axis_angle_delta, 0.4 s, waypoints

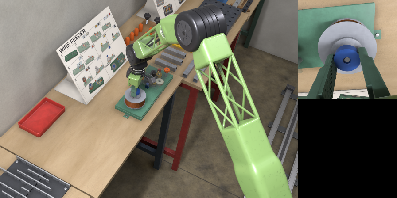R 932 -12 94, 0 0 -100, -63 77 0, 36. Base. Camera -82 691 1352, 55 -42 -72, -53 -84 9

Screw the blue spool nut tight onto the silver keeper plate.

position: 0.0 -0.1 0.0; rotation: 0.00 0.00 -1.00 1.0; gripper: 5.1
base: 0.0 0.0 0.0
